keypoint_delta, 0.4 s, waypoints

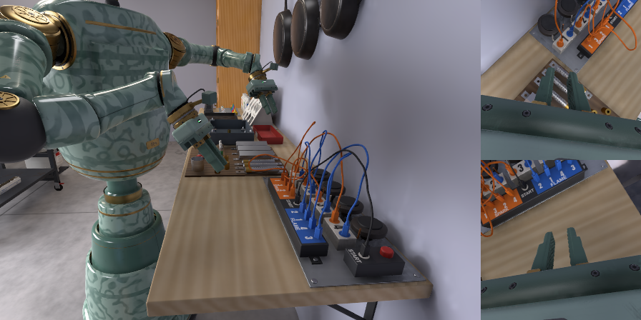R -43 222 578, 60 79 -9, -16 1 -99, 21. L 119 162 990, 37 78 -51, -81 1 -58, 21. Base. Camera 1214, 1 34 94, 100 -3 0

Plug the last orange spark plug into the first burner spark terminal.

done
